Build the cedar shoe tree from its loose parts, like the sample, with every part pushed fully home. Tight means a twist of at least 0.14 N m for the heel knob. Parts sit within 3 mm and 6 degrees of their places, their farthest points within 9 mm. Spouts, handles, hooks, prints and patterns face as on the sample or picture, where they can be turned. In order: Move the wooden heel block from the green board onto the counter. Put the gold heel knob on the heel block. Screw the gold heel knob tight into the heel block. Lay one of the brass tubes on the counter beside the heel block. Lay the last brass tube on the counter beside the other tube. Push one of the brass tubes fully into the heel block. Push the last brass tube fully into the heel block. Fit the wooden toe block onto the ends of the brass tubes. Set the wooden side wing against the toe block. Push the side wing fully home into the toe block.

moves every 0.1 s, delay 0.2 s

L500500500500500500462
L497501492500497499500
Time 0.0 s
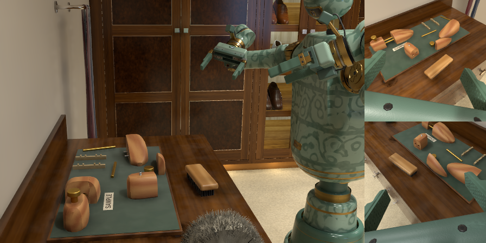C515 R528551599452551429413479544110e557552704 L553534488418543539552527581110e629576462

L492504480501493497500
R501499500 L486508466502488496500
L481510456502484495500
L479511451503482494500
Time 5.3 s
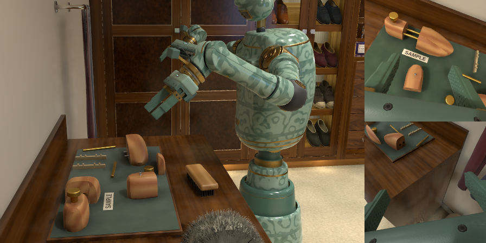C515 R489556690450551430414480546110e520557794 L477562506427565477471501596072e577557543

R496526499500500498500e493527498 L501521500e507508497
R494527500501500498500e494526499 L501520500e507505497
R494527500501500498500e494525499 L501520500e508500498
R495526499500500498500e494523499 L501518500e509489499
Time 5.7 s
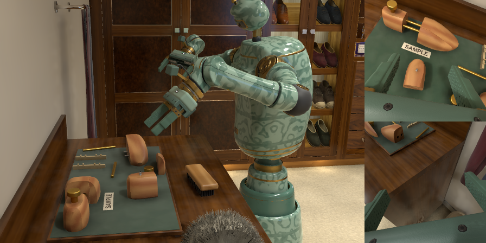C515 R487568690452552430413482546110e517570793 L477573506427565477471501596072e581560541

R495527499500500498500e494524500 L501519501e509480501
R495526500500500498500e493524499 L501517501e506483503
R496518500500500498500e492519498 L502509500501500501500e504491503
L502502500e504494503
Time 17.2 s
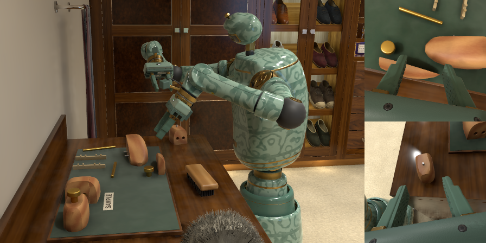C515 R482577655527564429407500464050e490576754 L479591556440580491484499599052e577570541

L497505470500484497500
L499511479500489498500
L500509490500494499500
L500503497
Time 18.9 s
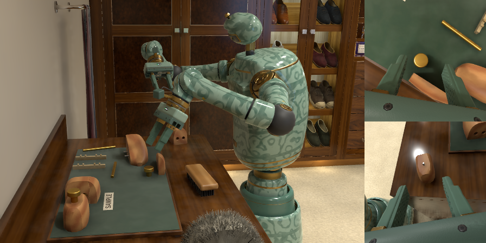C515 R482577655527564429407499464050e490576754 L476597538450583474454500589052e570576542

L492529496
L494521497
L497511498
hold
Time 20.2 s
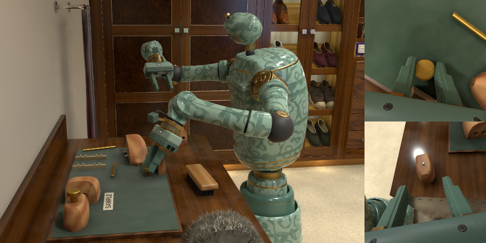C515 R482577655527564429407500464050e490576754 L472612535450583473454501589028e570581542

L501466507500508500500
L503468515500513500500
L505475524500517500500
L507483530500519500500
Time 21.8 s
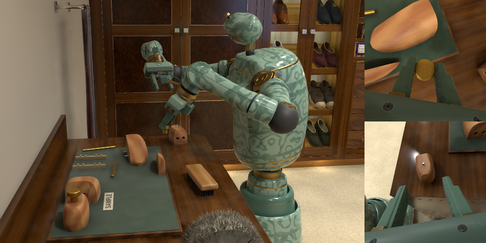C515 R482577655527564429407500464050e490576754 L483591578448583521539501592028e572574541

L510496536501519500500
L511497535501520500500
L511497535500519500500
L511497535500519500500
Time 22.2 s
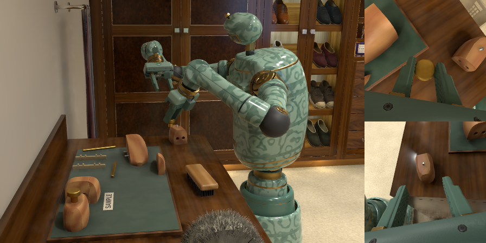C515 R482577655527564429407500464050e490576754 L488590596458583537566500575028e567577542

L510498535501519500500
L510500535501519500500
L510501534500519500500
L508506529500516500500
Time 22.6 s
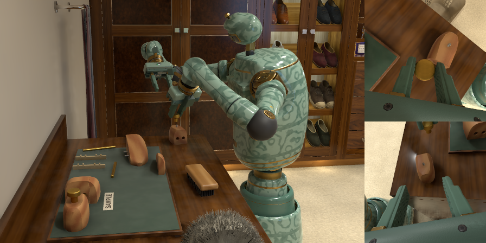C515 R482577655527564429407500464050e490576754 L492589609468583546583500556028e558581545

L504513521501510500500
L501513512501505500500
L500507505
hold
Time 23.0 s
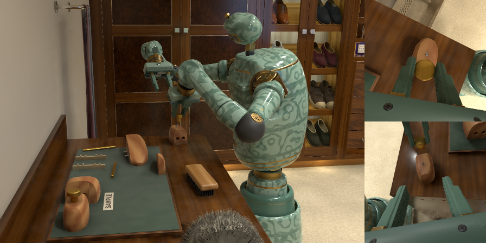C515 R482577655527564429407500464050e490576754 L495592621480583552593500536028e550584549

hold
hold
hold
L498502509
L496505518
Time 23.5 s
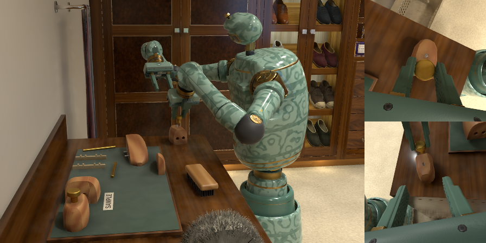C515 R482577655527564429407500464050e490576754 L495594622481583553594500535028e550585549

L496507518
L497508512
L499505506
L500502502
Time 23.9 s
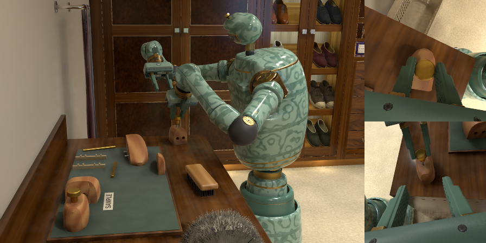C515 R482577655527564429407500464050e490576754 L493597628481583552594500535028e545587552

L500501500
L500501499
L501501499
L502501500
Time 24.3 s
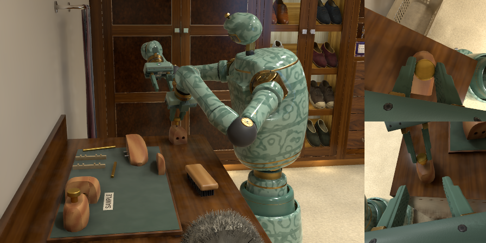C515 R482577655527564429407500464050e490576754 L493598629481583553594500535028e545588552

hold
L500501500
hold
L500501500
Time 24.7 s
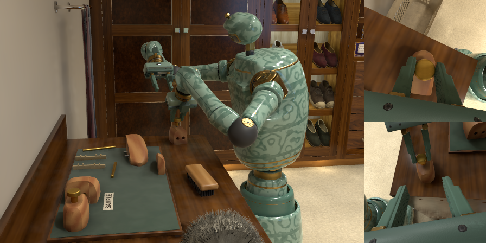C515 R482577655527564429407500464050e490576754 L493599629481583553594500535028e545589552

hold
hold
L501499500
hold
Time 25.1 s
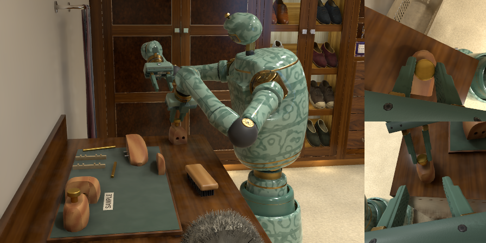C515 R482577655527564429407500464050e490576754 L493599629481583553594500535028e545589552

R501500499501500500500 L501499500500500500518
R504504494505500502500
R507508487510500504500 L501498499
R510512482514500505500 L504494491
R511513480516500506500 L507491483502500501500
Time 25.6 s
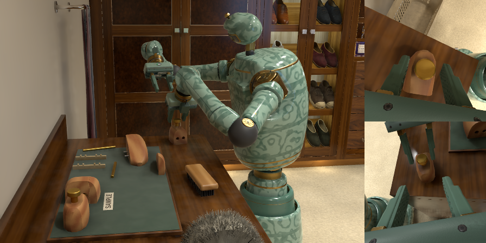C515 R482578654527567430407500464050e490574753 L493599629481583552594500535046e545589552

R511513479517501507500 L509499481508500503500
R511513479517501507500 L508510483513500505532
R511514480516500507500 L506520488516500506500
R511513481516500507500 L504526494517500506500
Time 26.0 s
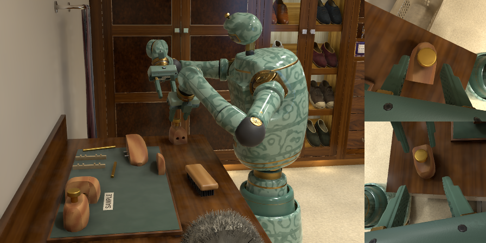C515 R486583646521582447407500464050e489565741 L495598623479580556594500535046e553588548

R510513481516500507500 L502529498517500507500
R510513481517500507500 L501529499517499506500
R510515481517500507500 L500525501513499505500
R509515483516501507500 L499519504508499503500
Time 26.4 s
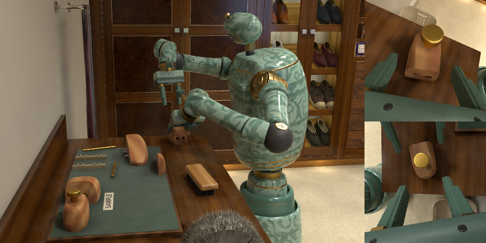C515 R490589637513594469407501464050e491555725 L496608620473562574594500534078e572591545

R508517487514501506500 L499510504
R506519490513500506500 L500503502
R503519495508500504500 L501500501500500500500
R501518498
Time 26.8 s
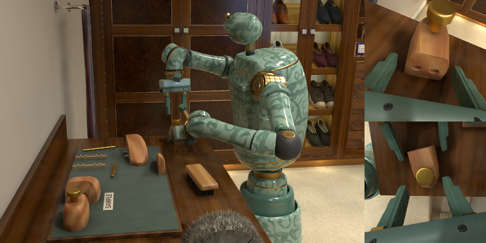C515 R494596630504600493406501465050e498548706 L496616620470550581594500535078e578597546

R500511501500500500500
hold
hold
hold
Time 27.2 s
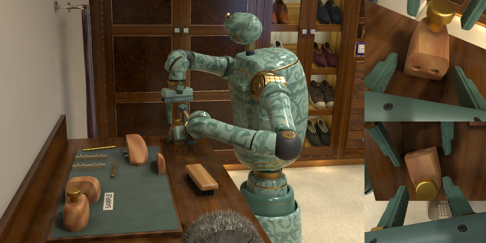C515 R494603629500600500406500465050e501550701 L496616621470550581594500535078e578597547

hold
hold
R500500500 L500502500
R499500500500496500500 L500505501500499500460
R499500500500477500500 L500504501500499500460
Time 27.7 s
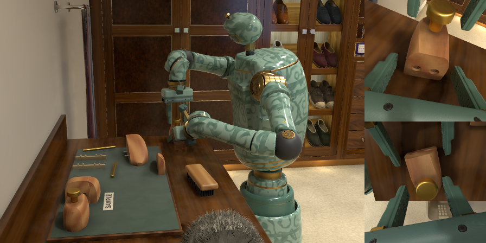C515 R494603629500600500406500465050e500550701 L496616621470550581594500535078e578597547

R500500501500457500500e500499500 L501501501500500500460
R500499501500447501500 L500500501500500500490
R500499500500444500500 L500500500500500500490
R501499500500443500500 L500500500500500500490
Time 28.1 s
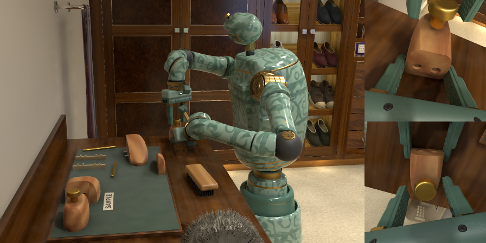C515 R494604629500600500422501437050e501550701 L496618621469550581593500536055e579598547

R501500500499443500500
R500500500499444500500
R500500500500449500500
R501499500500468500500
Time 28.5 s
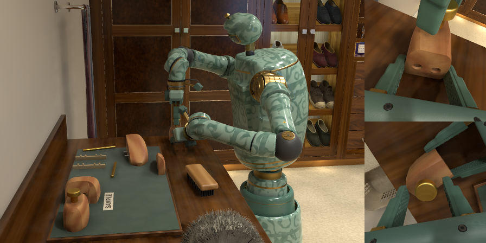C515 R494604629500600500505500400050e501547701 L496618621469550581593500536055e578598547

R501499500500487500500
hold
hold
R500500500500500500490
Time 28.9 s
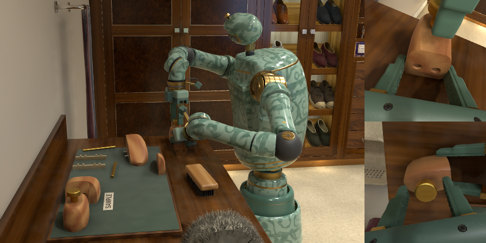C515 R494604629501600500543500410050e502546701 L496618621469550581593500536055e578598547

hold
hold
R500499500
R500499500500501501484
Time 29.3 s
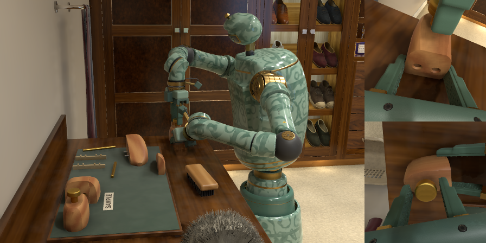C515 R494604629501600500543500410040e502546701 L496618621469550581593500536055e578598547

hold
R500500500500500500500
hold
R500500500500503500500
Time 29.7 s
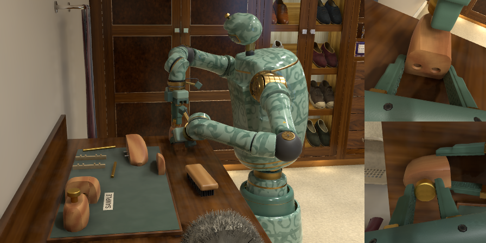C515 R494604629500600500542500409029e502546701 L496618621469550581593500535055e578598547

R500500500500522500500
R500500501500541500500e497507501
R500500501500551500500
R500500501500553499500
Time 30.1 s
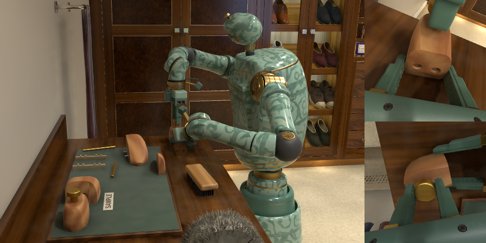C515 R494604629500600500523500403029e502546701 L496618621469550581593500536055e578598547

R500500501501553499500
R500500501501553500500
R500500501501553500500
R500500501501553500500
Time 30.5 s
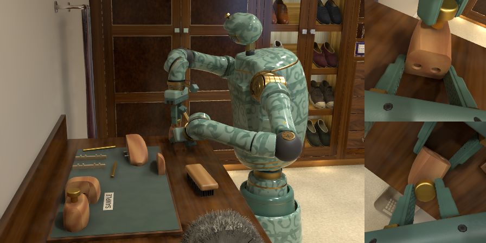C515 R494604629501600500448500415029e501549701 L496618621469550581593500536055e578598547

R500500501501553499500e499507498
R500500501501552499500 Le501503501
R500500501500553499500
R500500501500553500500
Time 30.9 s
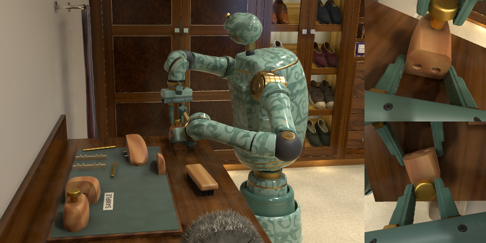C515 R494604629500600501406501466029e501550701 L496618621469550581593500536055e578598547

R500500501501553500500
R500500501501553499500
R500500501501552499500e499510499
R500500501501552500500
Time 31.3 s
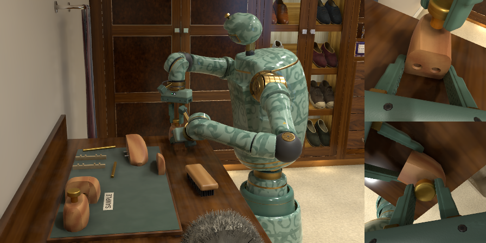C515 R494604629501600500409500543029e500553701 L496618621469550581593500536055e579599547

R500500500501554500500
R500500500500553500500 L501500500
R499500501500552500500
R499500501501553500500
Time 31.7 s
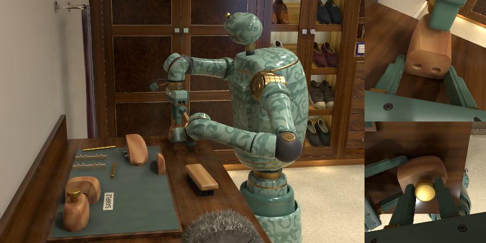C515 R494604629501600500475500597029e500557700 L496618621469550581593500536055e579599547

R499500501501553500500e500512498
R499500501501553500500
R500500501500553500500e499505501
R500500501500554499500
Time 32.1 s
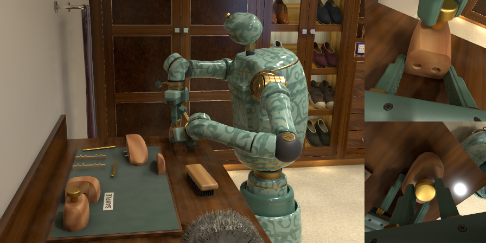C515 R494604629501600500549500587029e499560700 L496618621469549581593500536055e579599547

R500500501501553499500e500500500
R500500500501549499500
R500500501501531500500e500498501
R500500501500511500500
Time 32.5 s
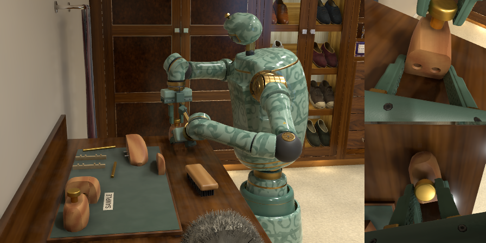C515 R494604629501600500596499527029e499562700 L496618621469550581593500536055e579599547

hold
hold
R500500500501500500511
hold
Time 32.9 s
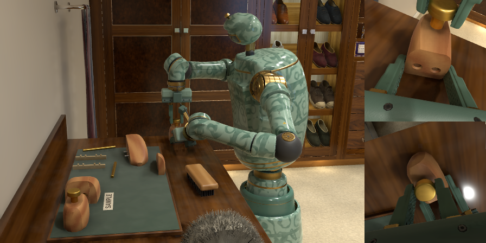C515 R494604629501600499600499509029e499562700 L496618621469550581593500536055e579599547

R500500500500499500500
hold
R501500501500496500500
R501499501500477500500
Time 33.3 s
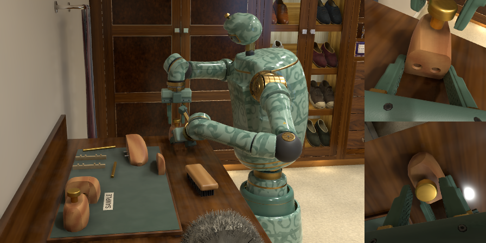C515 R494604629501600500600499509040e499562700 L496618621469550581593500536055e579599547

R501499500500456500500
R500499500499446501500
R501500500499445501500
R501500500500444501500
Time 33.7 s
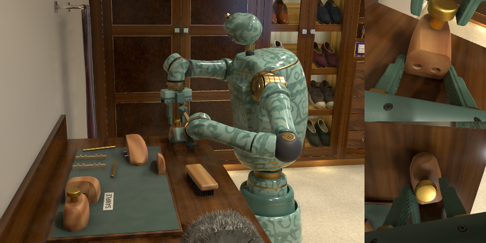C515 R494604629501600500587499549040e499560700 L496618621469550581593500536055e579599547

R500499500500445501500
R500499500500444501500
R501499500500444501500
R501500500500444500500e501496501
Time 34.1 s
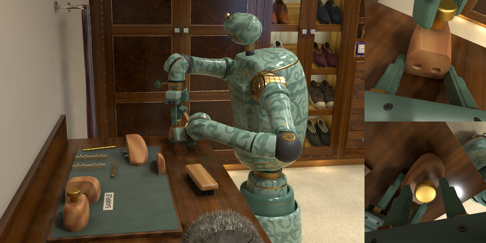C515 R494604629500600500523500597040e499556701 L496618621469550581593500536055e579599547

R500500500499444500500
R500499500499445501500
R501499501499445501500
R501499501500445501500
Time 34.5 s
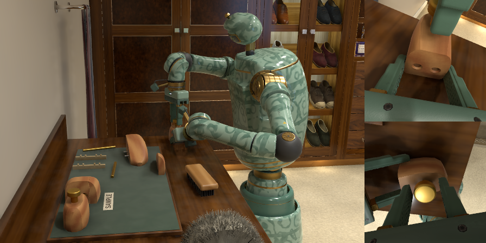C515 R494604629500600499444501583040e500553701 L496618621469550581593500536055e579599547

R500499500500445501500
R500500500500444501500
R501500500499444500500
R501500500500444500500e501498500
